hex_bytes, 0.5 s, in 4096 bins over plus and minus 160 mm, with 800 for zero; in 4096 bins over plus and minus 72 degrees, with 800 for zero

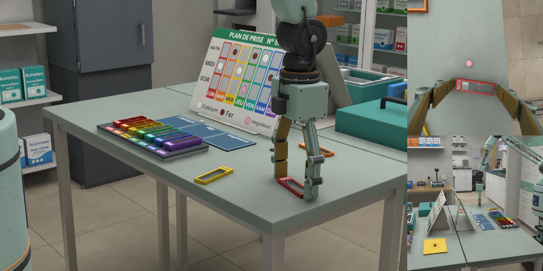R 209 525 1308, 0 100 0, 39 0 -92, 124. Base. Camera 546, 0 30 95, 100 1 0

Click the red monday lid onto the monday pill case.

8008008008008008006EF800800800
